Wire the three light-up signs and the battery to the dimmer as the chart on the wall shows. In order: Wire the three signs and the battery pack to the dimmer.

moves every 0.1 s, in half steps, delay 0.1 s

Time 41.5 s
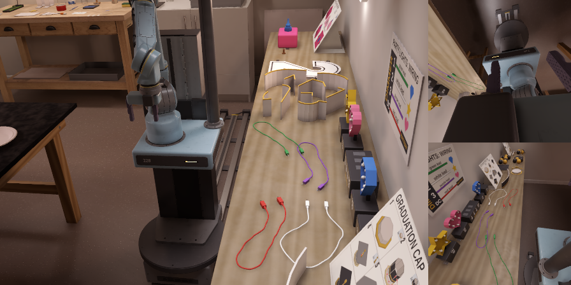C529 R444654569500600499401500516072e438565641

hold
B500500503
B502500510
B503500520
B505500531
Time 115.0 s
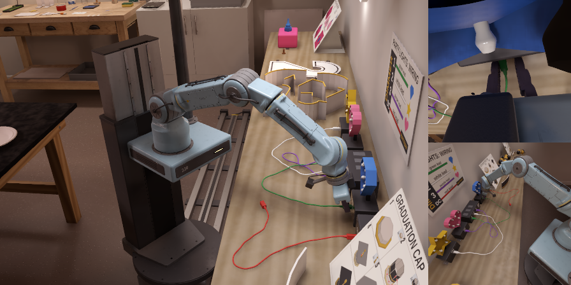C529 R594713519532595494482500402024e518628563

R488460507500496500500
R465456514500476500500
R443470517500452500503
R428484518500436500500
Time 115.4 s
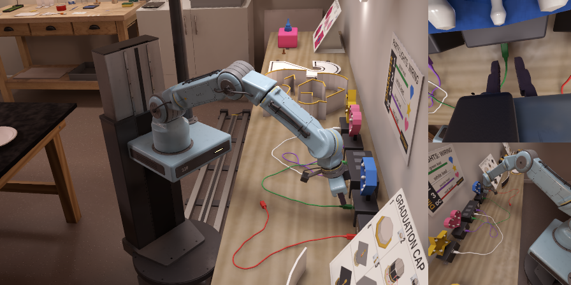C529 R588706521532595498494500400024e514622563

R423490521501428499500
R426494521501424499500
R427496519501424499500
R429500521501424499500
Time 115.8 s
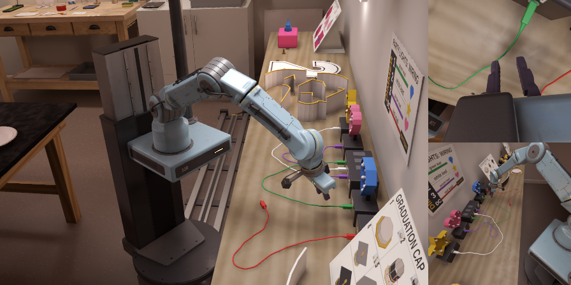C529 R572704525529595514546499411027e498615555

R430502516501426499500
R430504516503426500500
R428504518503424500500
R427506517503424500500
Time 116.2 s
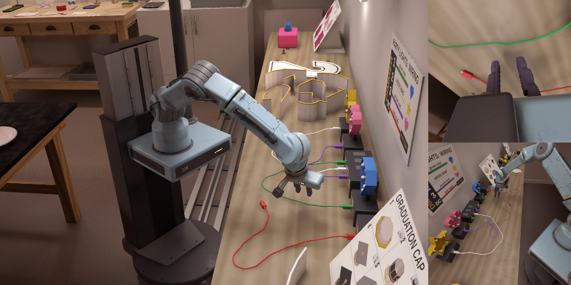C529 R557705529517594528586500449027e487615549

R426506515501426499500
R420510515500426500500
R417512518501430501500
R424516517501446501500
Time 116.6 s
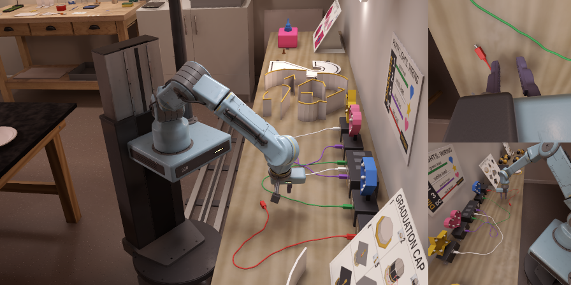C529 R540707533499594533600500502027e480614546

R435520513501464499500
R461518507500484500500
R480514503
R493508502
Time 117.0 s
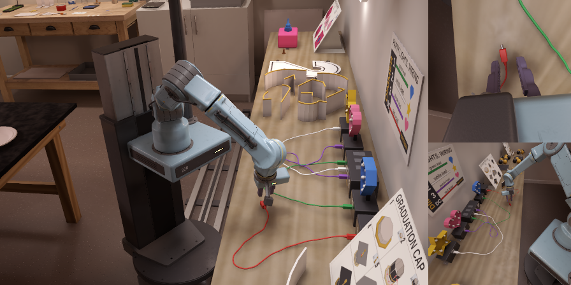C529 R528710535492594533597500525027e474612545

hold
hold
hold
hold
R500516500
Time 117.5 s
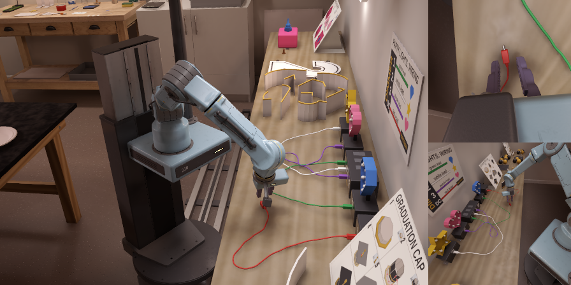C529 R528711535491594533597500525027e473613545

R500532497
R500542497
R499540499
R500530500
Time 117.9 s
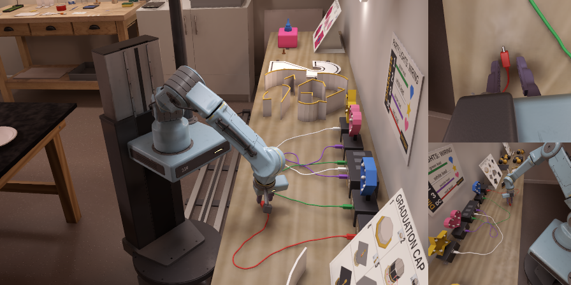C529 R528718535491594533597500525027e475616543

R500518500
R500510500
hold
hold
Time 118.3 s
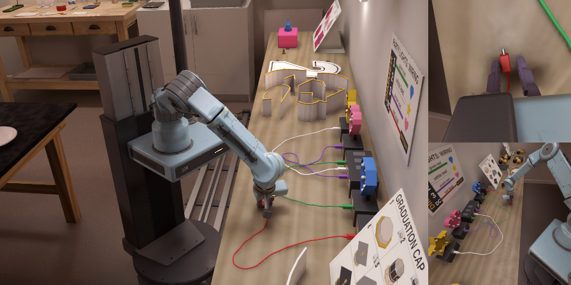C529 R527722535491594533597500525027e476619541

R500500500500500500473
hold
hold
hold
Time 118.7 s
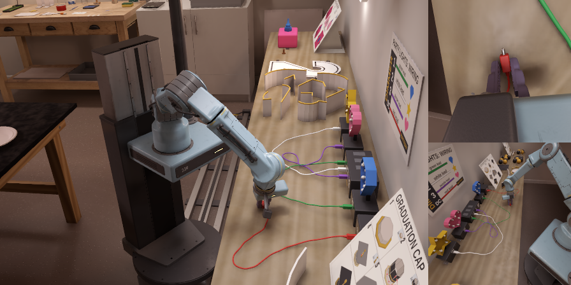C529 R528722535491594533597500525014e476619541

hold
hold
hold
hold
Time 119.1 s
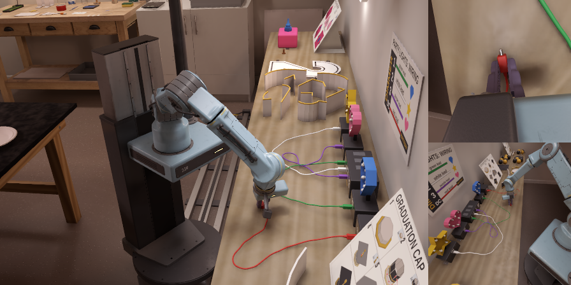C529 R528722535491594533597500525013e476619541

R501482499
R500462497
R500438497
R504426498500504500500
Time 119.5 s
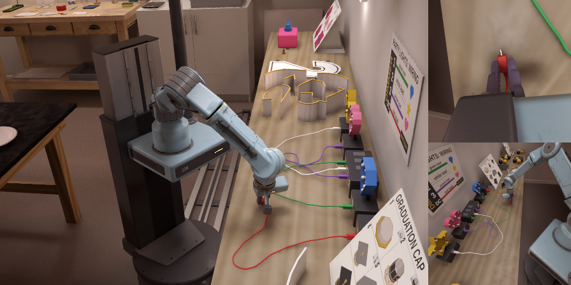C529 R528716534491594533597500525013e475617542

R530432506500524500500
R554452515501548501500
R571472520501562501500
R579480524500572500500
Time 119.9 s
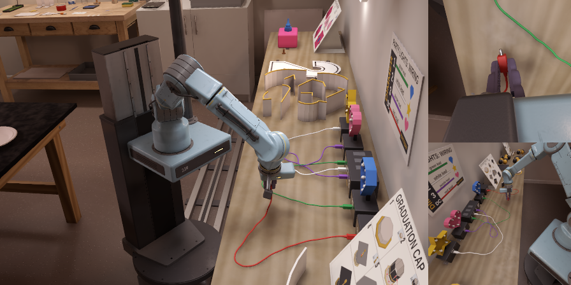C529 R535703536499594534600501501013e475609547

R580488523499576499500
R579492521499576499500
R574494520500574500500
R571496517500574500500
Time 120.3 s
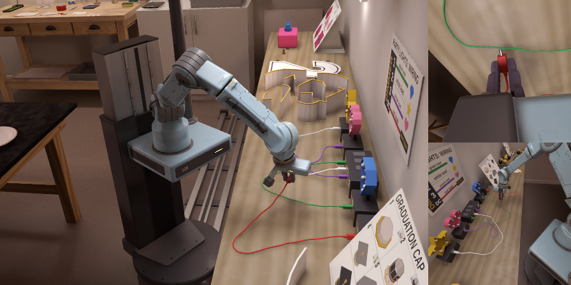C529 R552701541518594529585500448013e481606552

R573498516499576501500
R573498516499574501500
R576500516500576500500
R576498516500576500500
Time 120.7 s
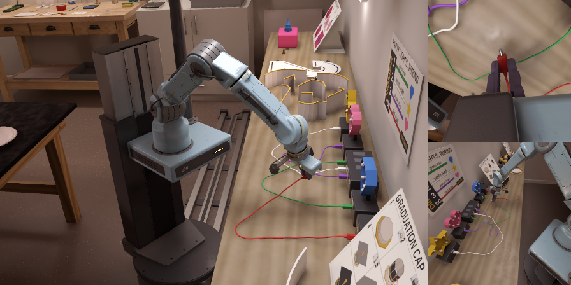C529 R568700545530594516545500411013e492603561

R581502516499576501500
R584502516499572501500
R581504516497556500500
R567504511497532500500
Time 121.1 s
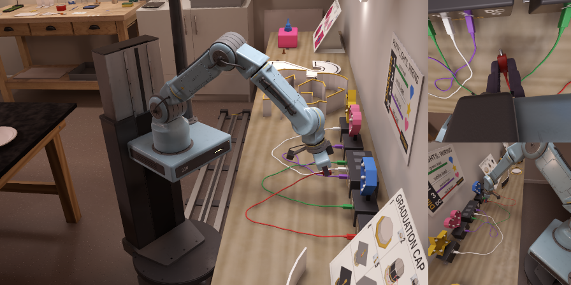C529 R586700548534594498493500400013e508602576

R547506506500516500500
R527504501
R510502498
hold
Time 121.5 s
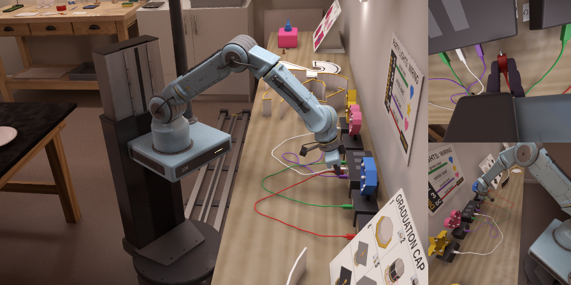C529 R595701549534594494483500402013e517607582

hold
hold
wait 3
R499516499
R499532499500502500500
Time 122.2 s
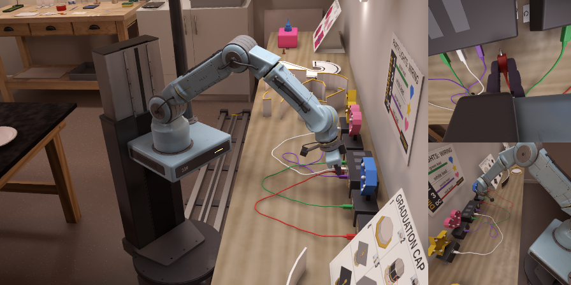C529 R595701549534594494483500401013e517607582

R499544499
R500546500
R503540500
R506528500
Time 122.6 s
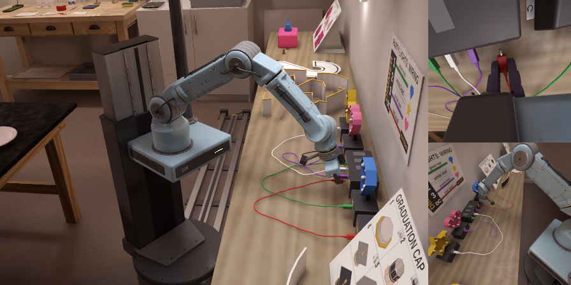C529 R595711549534594494482500402013e520611580

R508514497
R511508497
R513504498
R516500498
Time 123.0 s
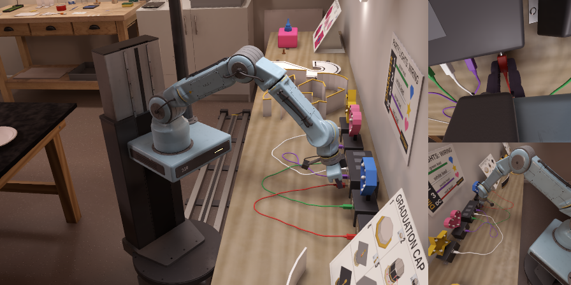C529 R597714549534594494482500402013e522615580

R513500498
R514500497
R518500495
R524500495
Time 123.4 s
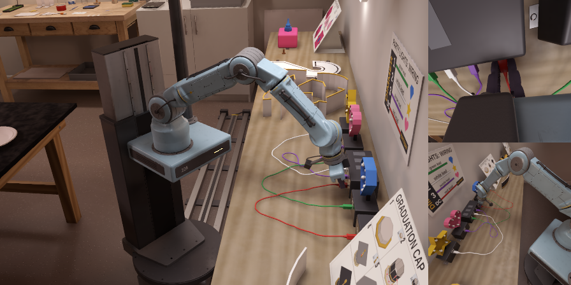C529 R598714549533594494482500402013e523616580

R521500495
R515500495
R508500497
R500500500
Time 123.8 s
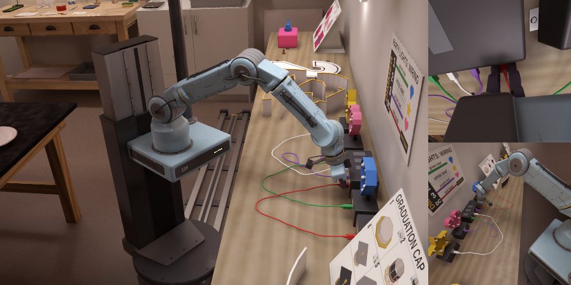C529 R599714548532594494482500402013e524617580

R499500499
hold
hold
hold
R499500501500502500513
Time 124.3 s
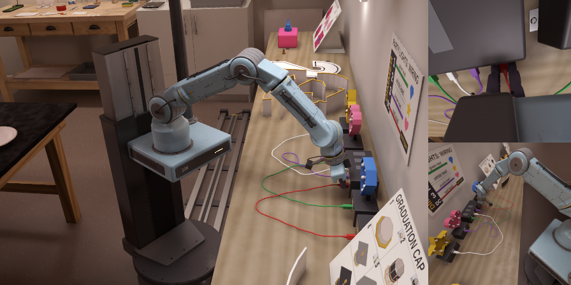C529 R599714548534594494482500402013e523617580

hold
hold
hold
hold
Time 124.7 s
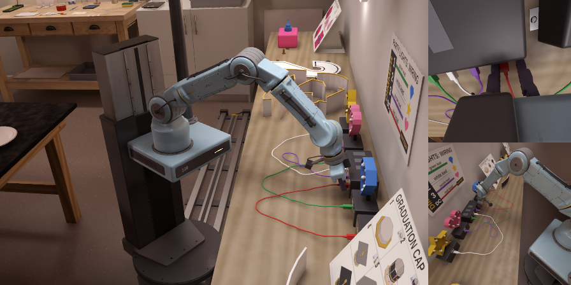C529 R599714549534594494481500402026e523616580

hold
R496478502
R490456505
R479436508
R469426507500500500540
